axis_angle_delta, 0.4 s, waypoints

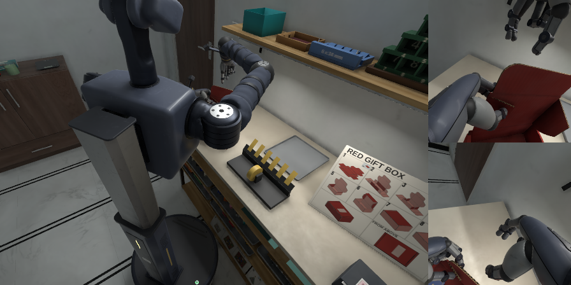R 678 13 296, -13 -2 -99, 98 14 -13, 60, tips 15 9 125, 24 84 125, 6 84 125, -10 40 66, -21 39 60. L 609 36 176, -1 -85 -52, -100 0 0, 2, tips 15 -37 123, 25 -54 124, 4 -55 124, -10 -43 56, -22 -42 51. Base. Camera -355 -392 807, 68 30 -67, 42 -91 2

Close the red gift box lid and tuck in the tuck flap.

right position: -0.7 -0.4 -2.9; rotation: -0.01 0.00 -1.00 2.3; gripper: 6.0; thumb: 0.0 0.0 0.0; index: 0.0 0.0 0.0; middle: 0.0 0.0 0.0; ring: 0.0 0.1 0.0; little: 0.0 0.0 -0.1
left position: 0.1 0.2 -0.3; rotation: 0.85 0.16 0.51 0.3; gripper: 0.0; thumb: 0.1 -2.7 -1.2; index: -0.6 1.8 -0.9; middle: 0.1 1.6 -1.0; ring: 0.0 0.0 0.1; little: 0.0 0.0 0.0
base: 0.0 0.0 0.0
